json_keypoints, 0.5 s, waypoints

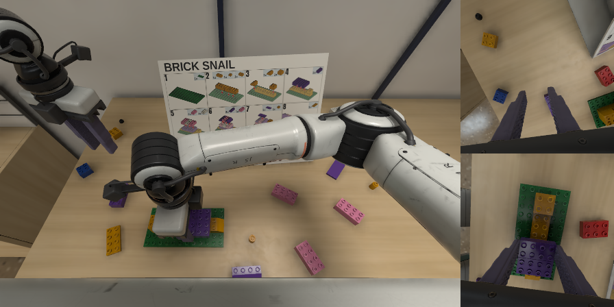R 286 96 45, 0 0 -100, 100 -1 0, 62. L 449 319 128, 1 0 -100, -24 -97 0, 39. Base. Head 0 54. Camera 142 0 521, 58 0 -81, 0 -100 0
{"right": {"points": [286.0, 95.6, 164.9, 244.6, 96.3, 45.0, 327.0, 95.8, 44.8]}, "left": {"points": [448.4, 319.1, 248.2, 441.9, 290.5, 128.1, 456.3, 348.1, 128.3]}, "base": [0.0, 0.0, 0.000], "head": [0.000, 0.949]}

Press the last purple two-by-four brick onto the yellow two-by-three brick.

{"right": {"points": [285.0, 95.5, 165.7, 236.2, 96.1, 45.8, 333.5, 95.5, 45.7]}, "left": {"points": [447.7, 319.4, 249.4, 436.0, 271.4, 129.3, 460.8, 367.6, 129.5]}, "base": [-0.1, 0.0, 0.000]}
